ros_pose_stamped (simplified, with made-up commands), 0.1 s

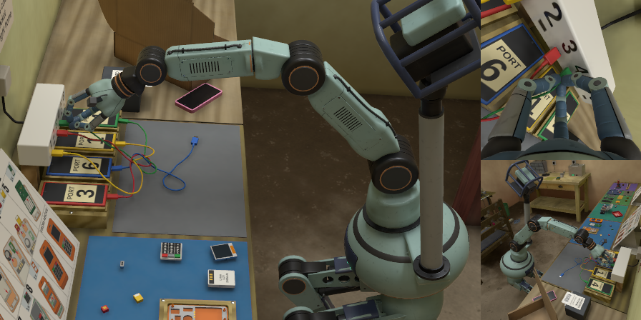R 788 -19 130, 74 0 -67, 33 -87 36, 3, tips 0 -9 146, 8 4 141, -9 5 147. Base. Camera 556 1529 1227, -9 -79 -61, -99 5 9
pose: {position: {x: 0.7881, y: -0.0189, z: 0.1303}, orientation: {x: 0.883, y: 0.234, z: 0.395, w: 0.102}}
gripper: {position: 0.0030}
thumb: {thumb_x: 0.0000, thumb_y: -0.0090, thumb_z: 0.1461}
index: {index_x: 0.0080, index_y: 0.0045, index_z: 0.1411}
middle: {middle_x: -0.0088, middle_y: 0.0053, middle_z: 0.1472}
base: {forward: 0.0000, left: 0.0000, turn_left: 0.000}

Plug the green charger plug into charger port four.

pose: {position: {x: 0.7893, y: -0.0180, z: 0.1303}, orientation: {x: 0.881, y: 0.235, z: 0.397, w: 0.102}}
gripper: {position: 0.0212}
thumb: {thumb_x: 0.0000, thumb_y: -0.0200, thumb_z: 0.1461}
index: {index_x: 0.0170, index_y: 0.0095, index_z: 0.1461}
middle: {middle_x: -0.0169, middle_y: 0.0093, middle_z: 0.1462}
base: {forward: -0.0001, left: 0.0000, turn_left: 0.000}
